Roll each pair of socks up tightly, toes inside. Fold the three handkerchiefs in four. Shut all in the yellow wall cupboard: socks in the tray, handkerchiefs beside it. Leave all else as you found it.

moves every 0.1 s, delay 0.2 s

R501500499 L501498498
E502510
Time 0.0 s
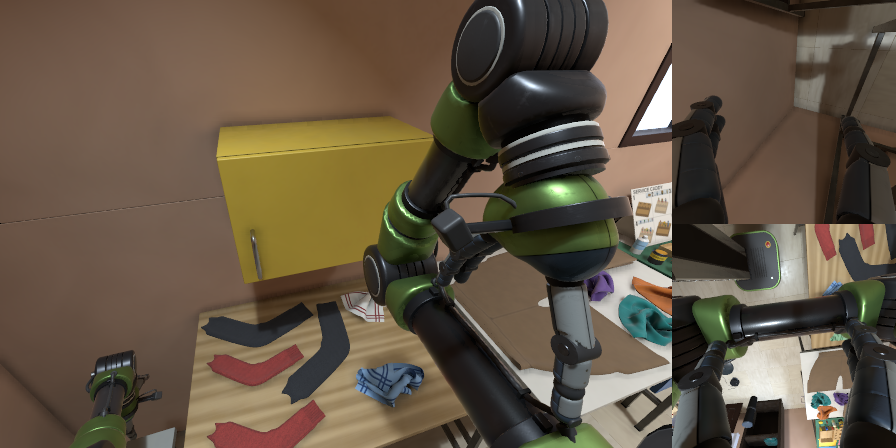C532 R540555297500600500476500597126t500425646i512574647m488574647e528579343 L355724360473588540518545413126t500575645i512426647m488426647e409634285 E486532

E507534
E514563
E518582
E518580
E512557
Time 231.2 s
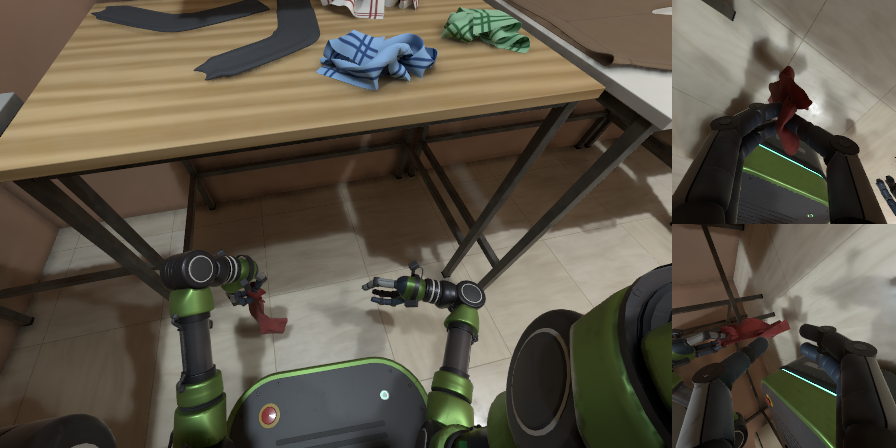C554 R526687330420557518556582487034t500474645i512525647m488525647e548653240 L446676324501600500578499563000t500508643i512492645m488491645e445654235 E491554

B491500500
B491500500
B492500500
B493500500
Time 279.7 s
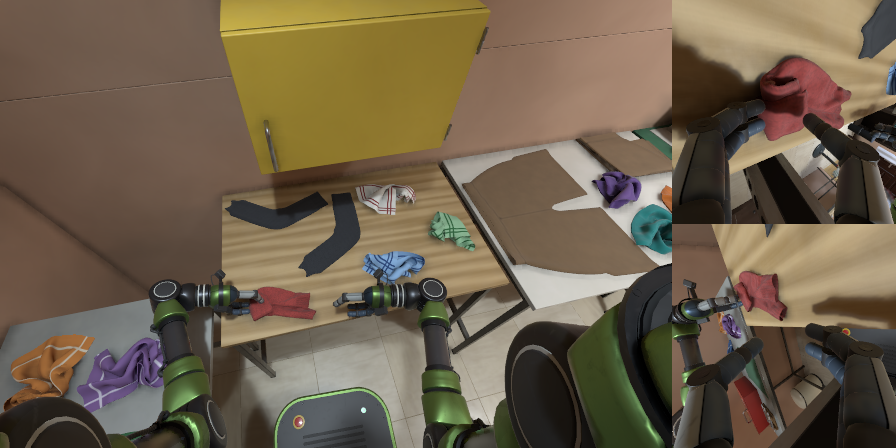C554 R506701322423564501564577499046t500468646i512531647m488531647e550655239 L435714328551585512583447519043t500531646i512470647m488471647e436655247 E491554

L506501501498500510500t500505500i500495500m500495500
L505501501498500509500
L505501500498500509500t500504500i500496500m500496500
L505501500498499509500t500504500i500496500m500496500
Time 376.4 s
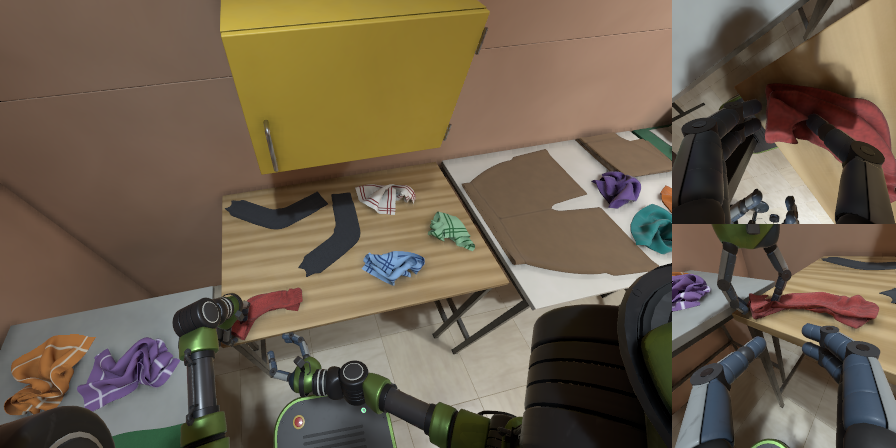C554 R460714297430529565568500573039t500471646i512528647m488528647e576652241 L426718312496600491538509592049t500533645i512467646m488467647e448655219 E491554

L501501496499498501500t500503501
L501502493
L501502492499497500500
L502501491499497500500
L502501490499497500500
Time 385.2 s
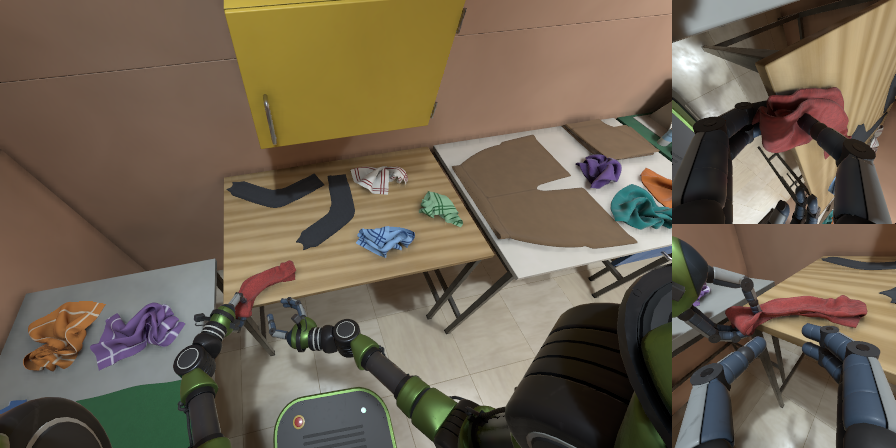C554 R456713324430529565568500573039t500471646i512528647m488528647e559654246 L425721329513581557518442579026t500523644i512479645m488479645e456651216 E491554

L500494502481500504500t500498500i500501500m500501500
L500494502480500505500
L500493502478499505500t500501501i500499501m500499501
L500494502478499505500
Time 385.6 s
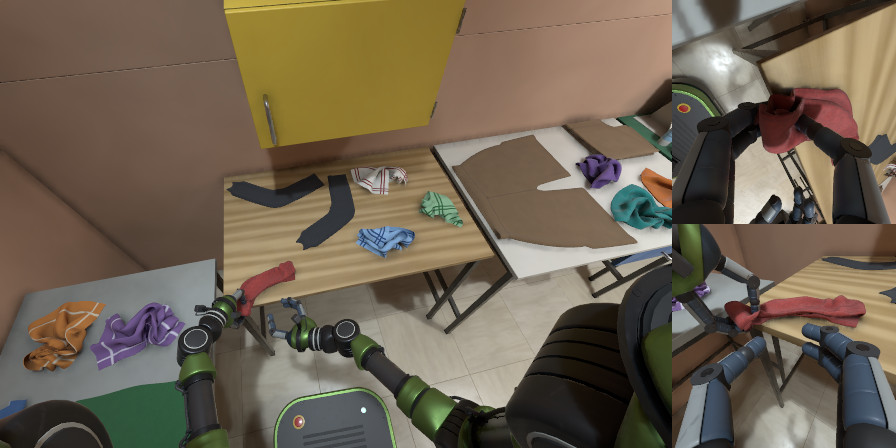C554 R456713324430529565568500573039t500471646i512528647m488528647e559654246 L425719330509592539520460589020t500519644i512482645m488482645e453652216 E491554

L500494503478499505500t500501501m500499501
L500494503478500505500t500501501m500499500
L500494502477500505500t500502501i500499500m500499500
L500495501480499504500t500503501i500497500m500498500
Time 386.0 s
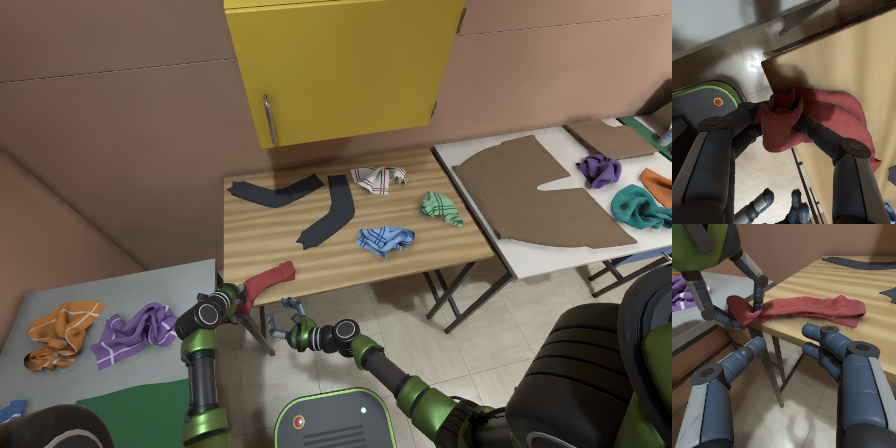C554 R456713324430529566568500573039t500471646i512528647m488528647e559654246 L426717330503599516521484596022t500520644i512481646m488480646e448653222 E491554

L500496501487499503500m500498500
Lt500503500
L500499499
Lt500502500
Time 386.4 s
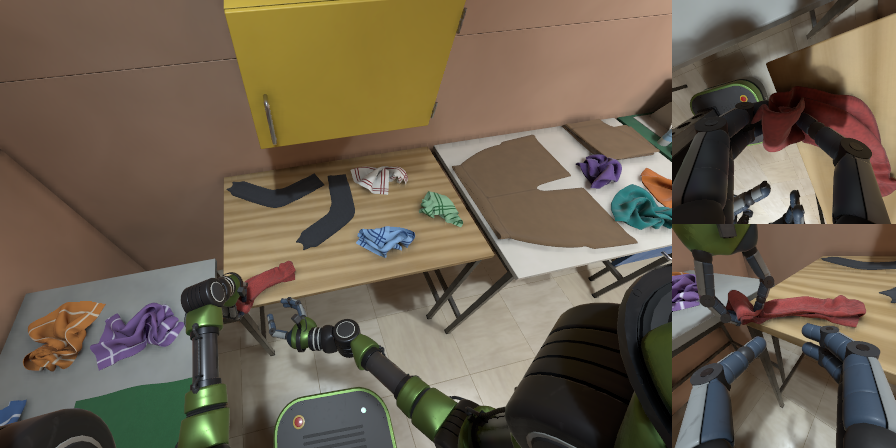C554 R456713324430529565568500573039t500471646i512528647m488528647e559654246 L425716330499600495521505598027t500522645i512478646m488479646e444654231 E491554

hold
hold
L500499501497502501500
L500498502494503502500t500500501
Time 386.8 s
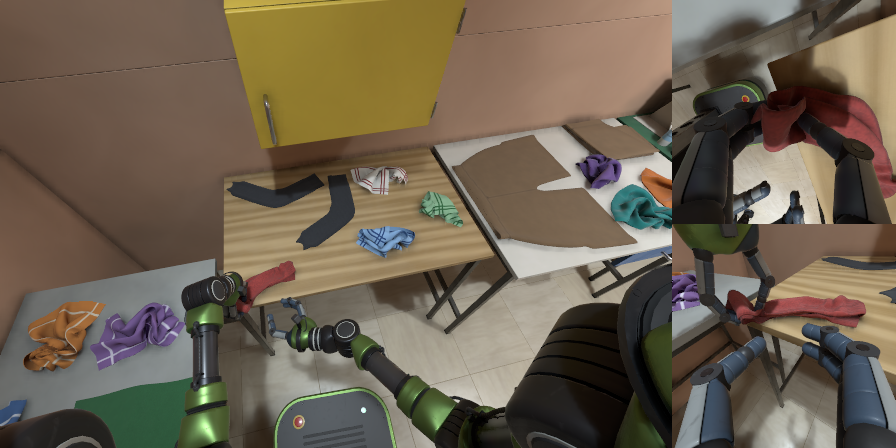C554 R456713324430529565568500573039t500471646i512528647m488528647e559654246 L425716330499600495521506598029t500524645i512478646m488478646e444654232 E491554

L500498502491505502500
L500498502490505502500
L500498502490505502500
L500498502490505503500t500498500i500502500m500502500
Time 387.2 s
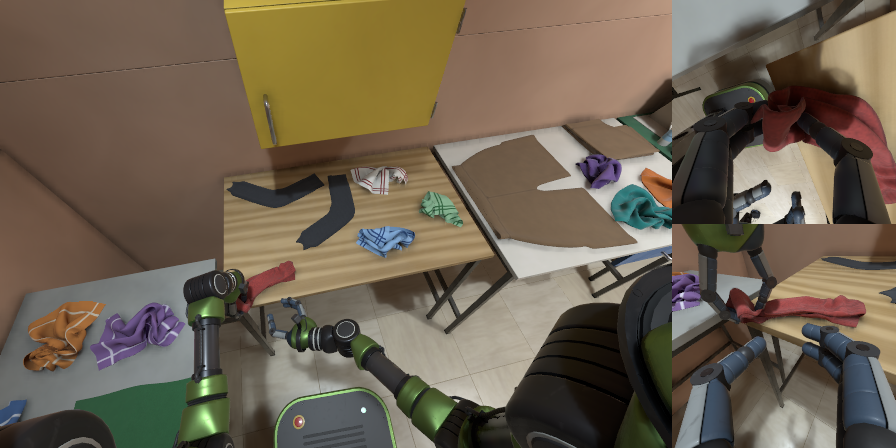C554 R456713324430529565568500573039t500471646i512528647m488528647e559654246 L425716330497599488524512596028t500523646i512478646m488478646e443654235 E491554

L500498502491503502500t500496499
L500498502493502502500t500493498i500504499m500504499
L501498502494501502500t500491497i500506498m500506498
L501499502495500502500
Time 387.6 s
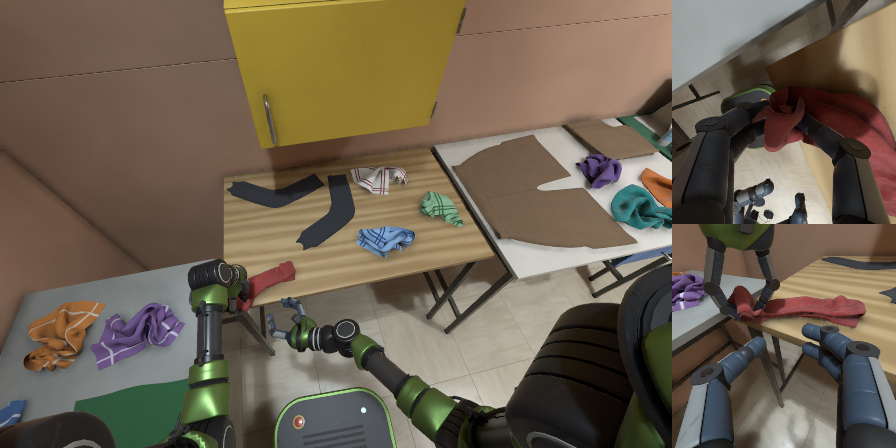C554 R456713324430529565568500573039t500471646i512528647m488528647e559654246 L425715331493597478528523593024t500521645i512479646m488480646e442654242 E491554

L501499502495500502500t500495498i500504499m500505499
L501499503496500501500t500497499i500503500
L502499503495500501500m500503500
L501499502495500501500t500498500i500502500
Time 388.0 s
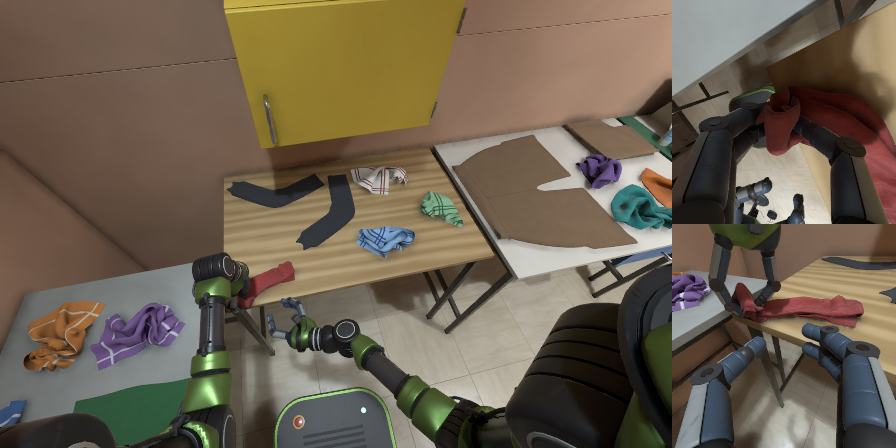C554 R456713324430529565568500573039t500471646i512528647m488528647e559654246 L425715332491596472528530591011t500513642i512485644m488485645e441654246 E491554

Lt500498500i500502500m500502500
hold
Lt500500501i500500501m500500501
Lt500502502
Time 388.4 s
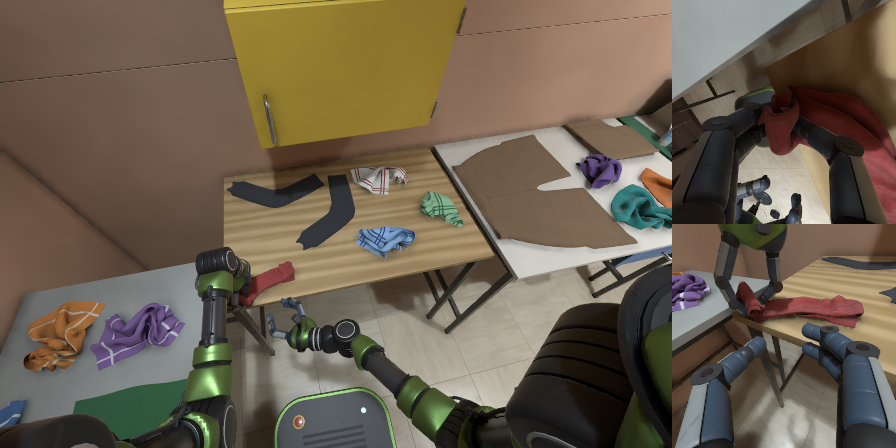C554 R456713324430529565568500573039t500471646i512528647m488528647e559654246 L425715332490594467528534590007t500511642i512487645m488487645e441654250 E491554

Li500499501m500499501
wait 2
Lt500498500i500502500m500502500
Lt500494498i500505499m500505499
Lt500492497i500507498m500507498
hold
Lt500494497i500505498m500506498
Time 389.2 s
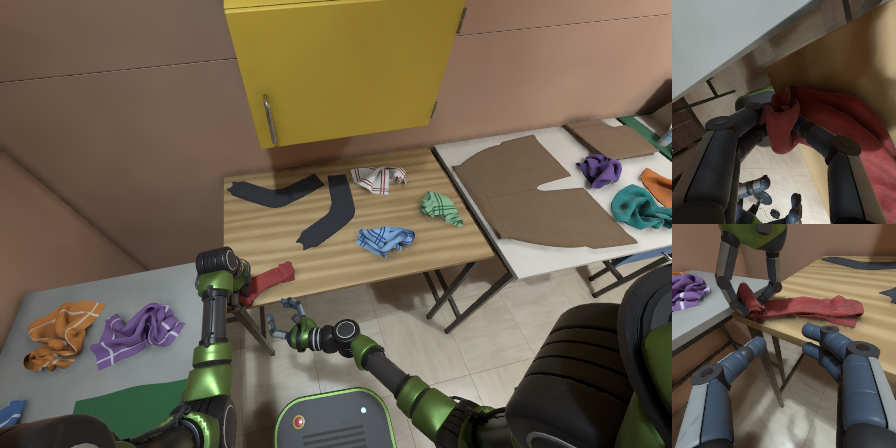C554 R456713324430529565568500573039t500471646i512528647m488528647e559654246 L425715333490594467528534590005t500510644i512488646m488488646e441654250 E491554

hold
Lt500494498
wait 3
L501499500498500501500i500505499m500506498
L502498502492500503500
L502497505487500504500t500493497
L502496506484500505500
L502496506483500505500i500505498
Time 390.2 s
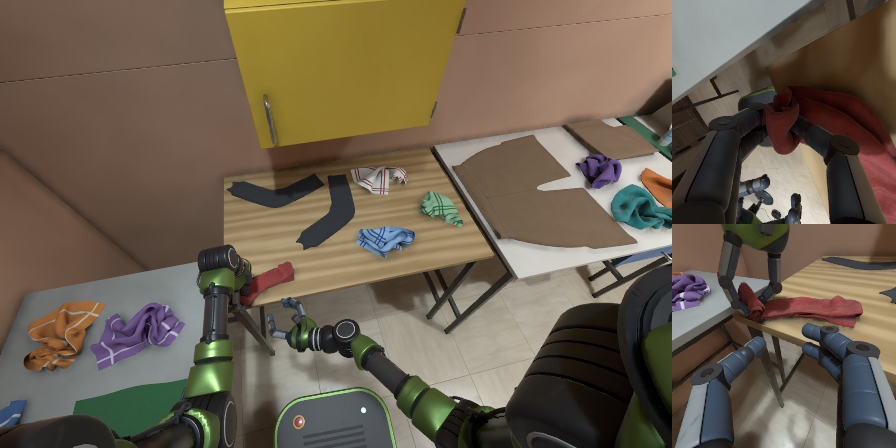C554 R456713324430529566568500573039t500471646i512528647m488528647e559654246 L426714333489592463527539588002t500509644i512490645m488489646e441653251 E491554

L502495506483500506500
L503495506484500506500
L503496506485500505500
L503498505485500504500
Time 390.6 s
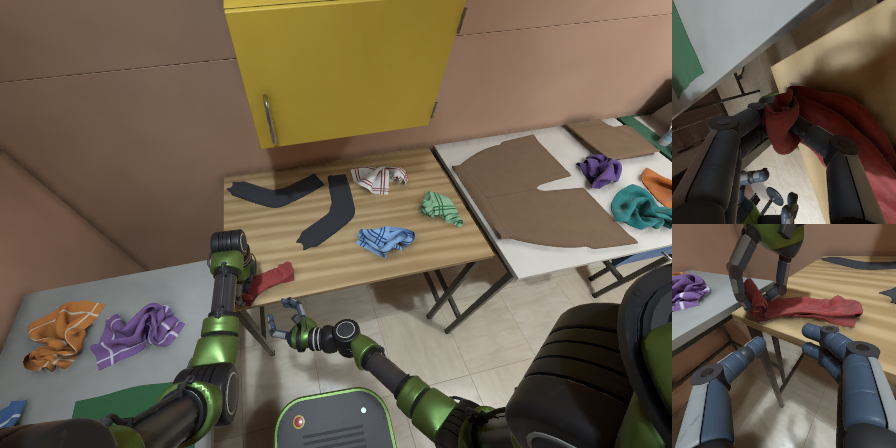C554 R456713324430529566568500573039t500471646i512528647m488528647e559654246 L426713334483582446524557579002t500509643i512490646m488489646e440651263 E491554

L502500506486500504500
L502500506486500504500
L502500506487500504500
L502500505487500504500
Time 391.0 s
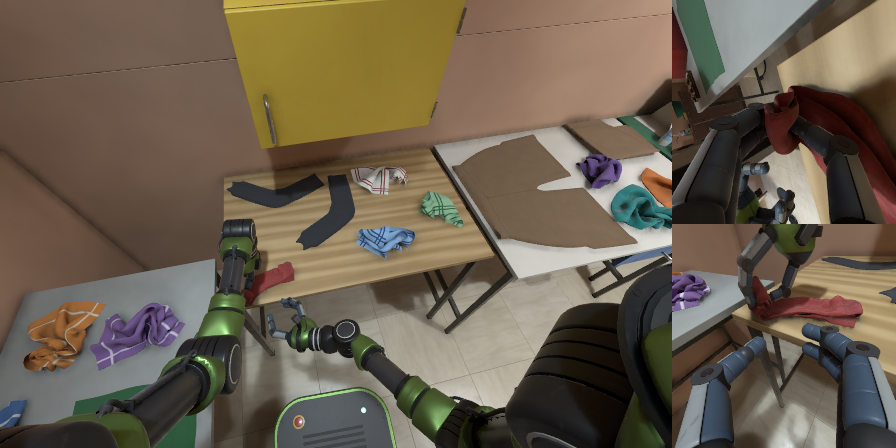C554 R456713324430529566568500573039t500471646i512528647m488528647e559654246 L426713336479571433521571568002t500508643i512490646m488489646e440646275 E491554

L502501505487500505500
L502500504489500504500
hold
L501499501497500501500
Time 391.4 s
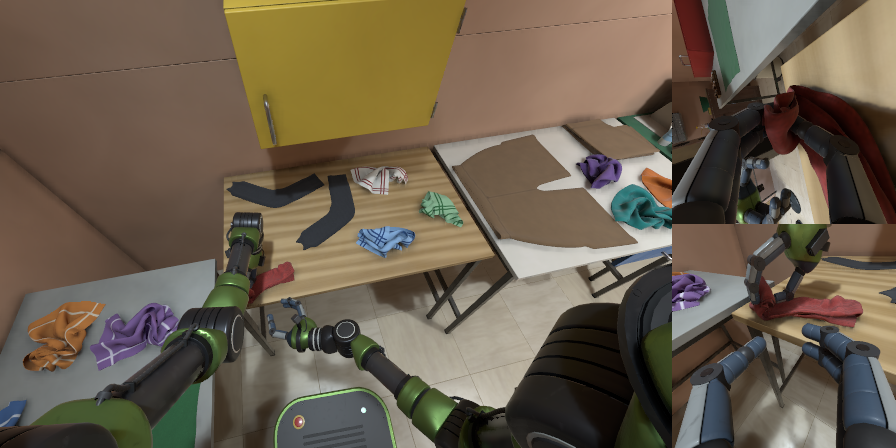C554 R456713324430529566568500573039t500471646i512528647m488528647e559654246 L427713338476558422517581556002t500508643i512490646m488489646e441639288 E491554

hold
hold
hold
L501499501506500498500
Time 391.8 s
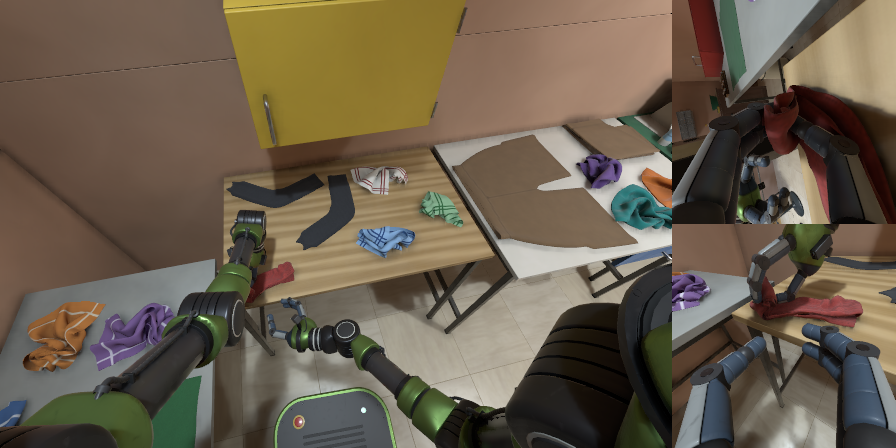C554 R456713324430529565568500573039t500471646i512528647m488528647e559654245 L427713338475554420516584552002t500508643i512490646m488489646e441635294 E491554

L501498502512500496500t500494498
L501497501517500495500t500497499i500503499m500505498
L501496501518500494500t500503501i500499500m500501500
L501497501518500494500t500506502i500496501m500497501
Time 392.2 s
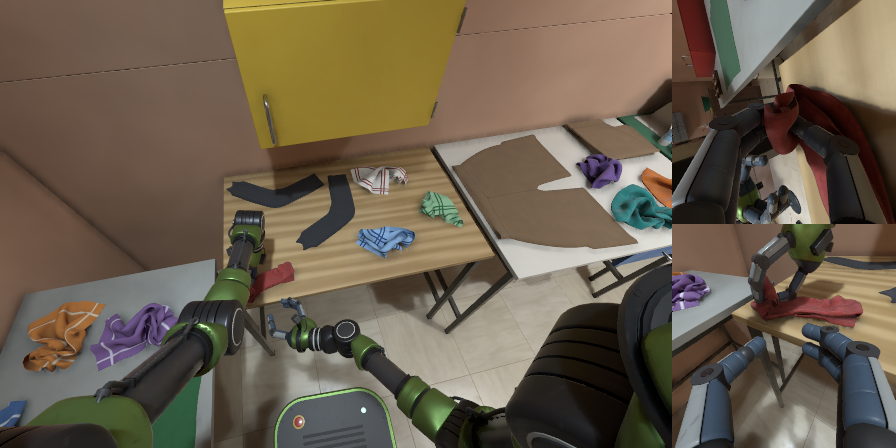C554 R456713324430529565568500573039t500471646i512528647m488528647e559654245 L428713339477561424518579558002t500508643i512490646m488489646e441637290 E491554

L501497502518500494500t500509502i500494501m500495501
L501498502519500495500t500508502i500494501m500494501
L501498502519500495500t500505500m500496500
L501498502518500495500t500502500i500497500m500497500
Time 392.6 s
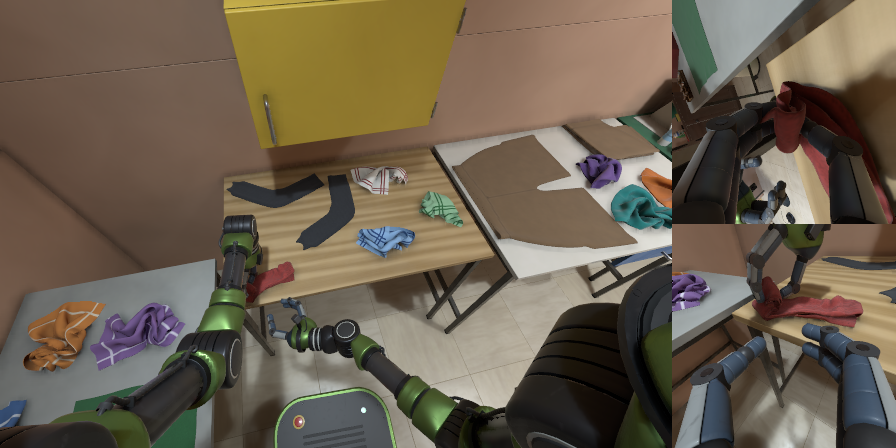C554 R456713324430529565568500573039t500471646i512528647m488528647e559654246 L428712341482577439523564574013t500515645i512486646m488486647e440645278 E491554

L501499503518500494500t500502500i500497500m500497500
L502500503518500494500m500498500
L502500504518500494500t500503500i500497500m500497500
L502500504518500494500
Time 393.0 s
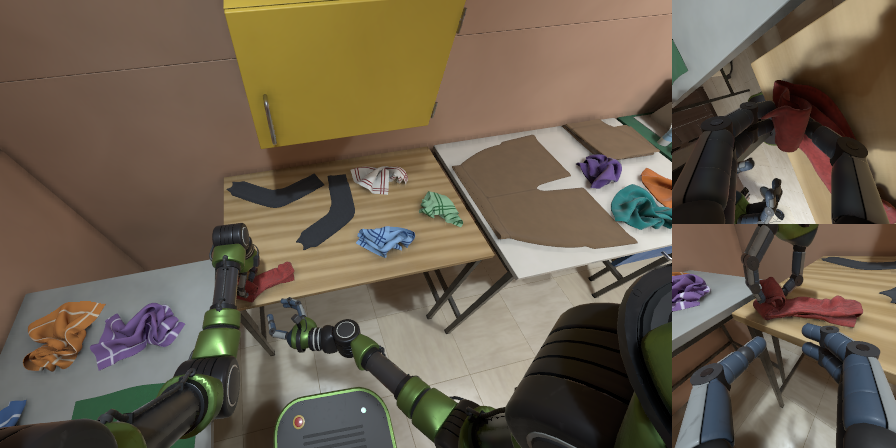C554 R456713324430529565568500573039t500471646i512528647m488528647e559654246 L428712342487589457526545585020t500519646i512482647m488482647e440650267 E491554

L501500503518500495500
L501501501518500495500
L501501500518500495500
L500501499518500495500
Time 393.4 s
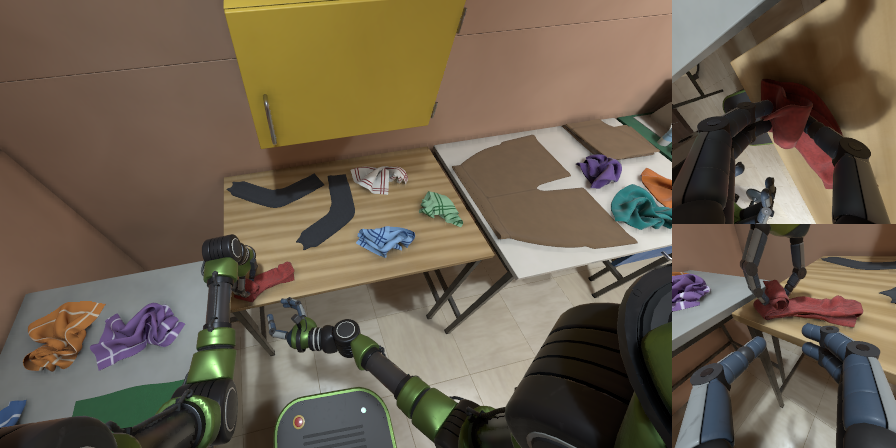C554 R456713324430529565568500573039t500471646i512528647m488528647e559654246 L429713344493597476529525592025t500522646i512480647m488479647e440652257 E491554

L500501499517500495500t500502500i500497500m500498500
L500501499517500495500
L500501499516500495500i500498500
L500501499512500497500
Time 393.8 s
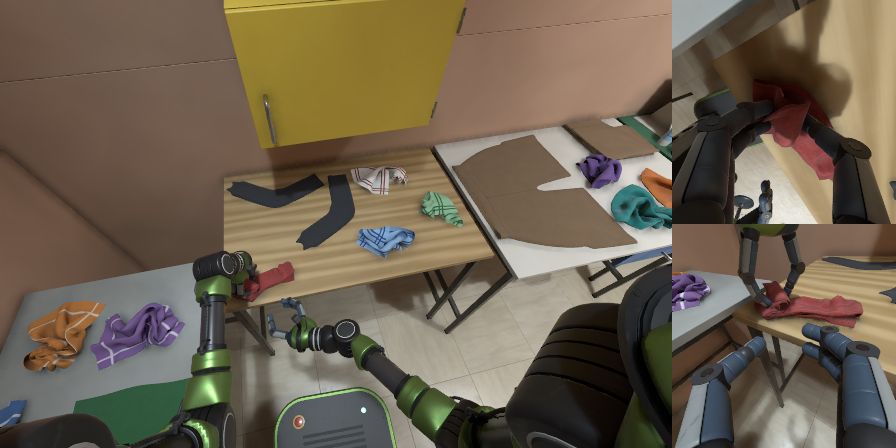C554 R456713324430529565568500573039t500471646i512528647m488528647e559654246 L429713345498600496529505595027t500523646i512478647m488478647e441654247 E491554

L500500499
hold
hold
hold
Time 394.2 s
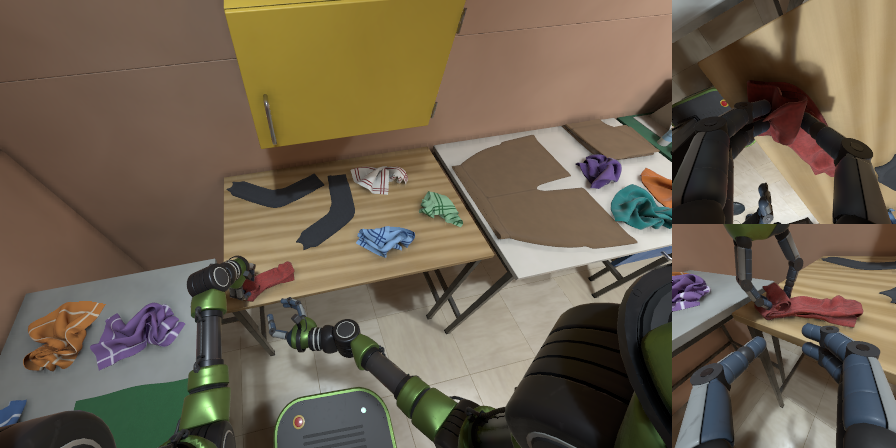C554 R456713324430529565568500573039t500471646i512528647m488528647e559654246 L429713345502600508529492595030t500524646i512477647m488477647e442654240 E491554

L501499499496500501500t500503500i500497500m500497500
L500497498492500502500t500504500m500496499
L500496499488500503500t500506500i500494500m500493499
L500496498487500504500t500503500i500497500m500497500
L500496499487500504500t500506500i500494500m500494500
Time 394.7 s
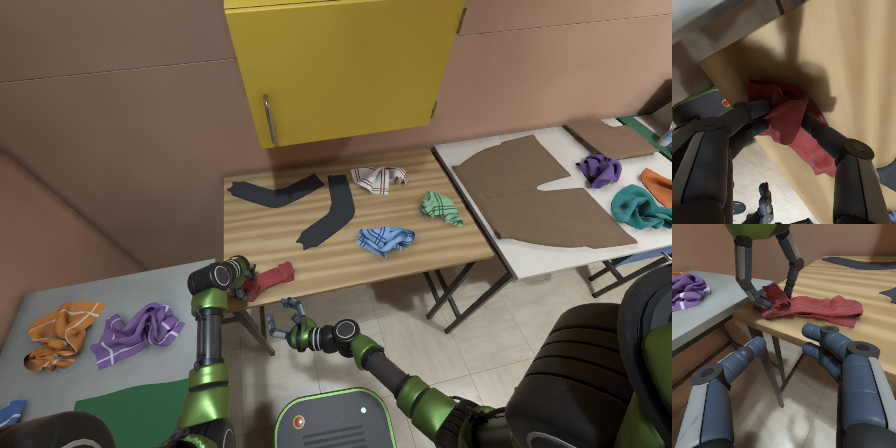C554 R456713324430529565568500573039t500471646i512528647m488528647e559654246 L429713345501600505530495595033t500526646i512476647m488475647e442654241 E491554

L500496498487500504500t500503500i500496500m500497500
L500496499487500504500t500507500i500493500m500493500
L500496498487500504500t500503500i500496500m500497500
L500497497489500503500t500506500i500494500m500494500
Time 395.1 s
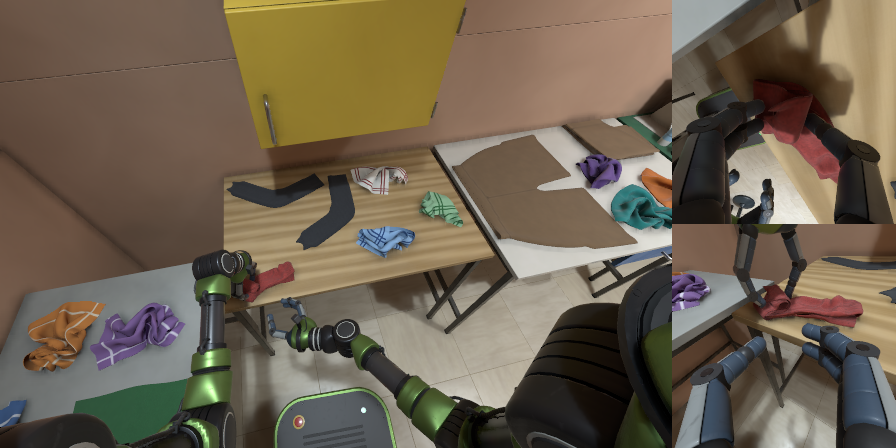C554 R456713324430529565568500573039t500471646i512528647m488528647e559654246 L429712344497599490530510595045t500532646i512470647m488470647e441654248 E491554

L499497495492500502500t500503500i500496500m500497500
L499497494494500502500t500506500i500494500m500494500
L498497493495500502500t500503500i500496500m500496500
L499498493496500502500t500506500i500494500m500494500
